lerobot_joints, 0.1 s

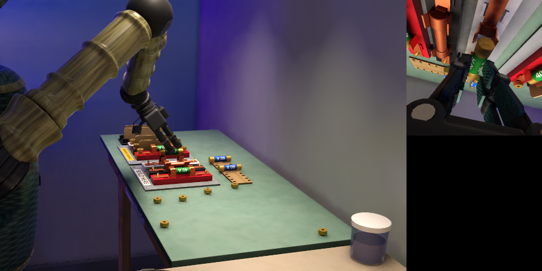R joints 129 -14 57 94 -87 -60 -69, 695 305 90, 57 -8 -82, 12 99 -1, 20. Torso joints 562. Base. Camera -19 -1398 621, 42 87 -26, 90 -43 3
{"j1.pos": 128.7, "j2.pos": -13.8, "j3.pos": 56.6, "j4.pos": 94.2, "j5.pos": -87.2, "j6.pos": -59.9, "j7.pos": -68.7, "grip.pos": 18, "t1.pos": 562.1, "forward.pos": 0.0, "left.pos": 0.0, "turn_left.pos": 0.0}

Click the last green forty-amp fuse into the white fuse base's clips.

{"j1.pos": 128.5, "j2.pos": -14.0, "j3.pos": 56.2, "j4.pos": 94.3, "j5.pos": -87.5, "j6.pos": -59.5, "j7.pos": -68.3, "grip.pos": 0, "t1.pos": 562.2, "forward.pos": 0.1, "left.pos": 0.0, "turn_left.pos": 0.0}
